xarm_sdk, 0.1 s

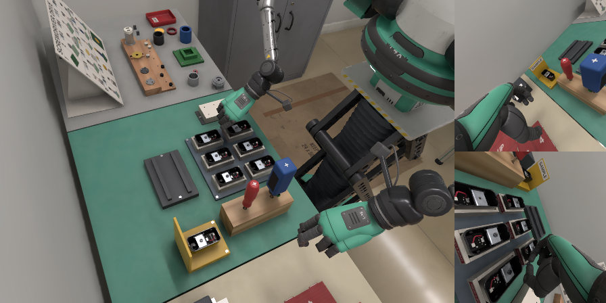R 411 -211 846, 19 -33 -93, 90 44 3, 0, tips 17 36 106, 19 54 108, 7 44 67, -10 41 60, -22 41 54. L 440 245 1002, -1 -3 -100, -97 26 0, 54, tips 15 -12 124, 23 -81 125, 6 -81 126, -10 -40 66, -21 -40 59. Base. Camera 775 337 1584, -35 -49 -80, -89 45 11
right.set_servo_cartesian([411.0, -210.9, 845.6, 178.4, 22.2, 115.4])
right.set_gripper_position(0)
right.move_thumb(17.3, 35.6, 106.3)
right.move_index(18.7, 54.5, 108.1)
right.move_middle(6.8, 43.9, 67.0)
right.move_ring(-9.9, 41.5, 59.7)
right.move_little(-21.6, 40.5, 53.9)
left.set_servo_cartesian([439.6, 245.2, 1001.7, 179.8, -1.6, -105.2])
left.set_gripper_position(476)
left.move_thumb(15.1, -12.2, 124.3)
left.move_index(23.5, -80.9, 125.1)
left.move_middle(6.1, -81.1, 125.5)
left.move_ring(-9.8, -39.9, 66.1)
left.move_little(-21.0, -39.5, 59.5)
base.move(0.0, 0.0, 0.0)

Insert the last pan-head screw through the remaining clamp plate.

right.set_servo_cartesian([400.2, -155.9, 849.8, 177.9, 21.2, 115.2])
right.move_thumb(17.9, 38.2, 104.8)
right.move_index(19.4, 52.0, 106.6)
right.move_middle(6.8, 44.0, 66.5)
right.move_ring(-10.5, 41.8, 59.1)
right.move_little(-21.2, 40.5, 53.9)
left.set_servo_cartesian([439.6, 245.3, 1001.4, 179.8, -1.6, -105.2])
left.set_gripper_position(477)
left.move_thumb(15.1, -11.7, 124.3)
left.move_index(23.5, -81.1, 125.1)
left.move_little(-20.7, -39.5, 59.6)
base.move(0.1, -0.1, 0.0)
